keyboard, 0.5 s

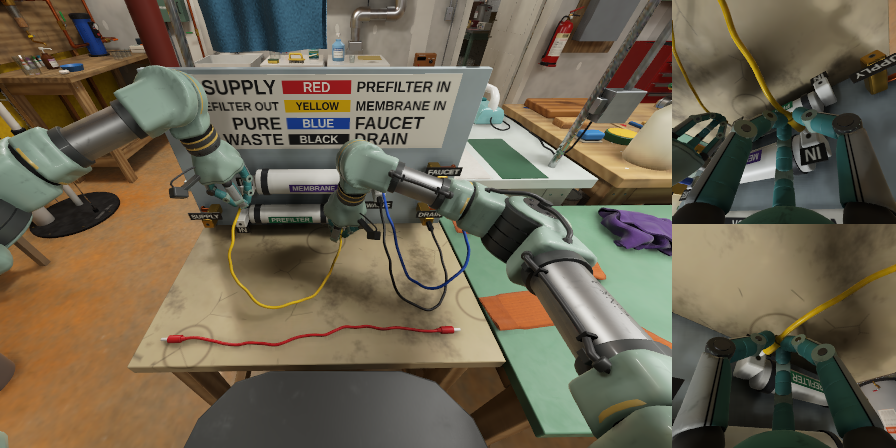R 3 449 469, -18 96 23, -97 -13 -19, 4, tips 0 -21 145, 4 1 146, -5 2 147. L -209 343 465, 16 97 21, -99 15 8, 4, tips 0 20 145, 4 -1 146, -5 -3 147. Base. Head 0 41. Camera 527, 0 66 75, 100 0 0

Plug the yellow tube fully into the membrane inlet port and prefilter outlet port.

R> f1 w12 z36 L> d1 w12 z37
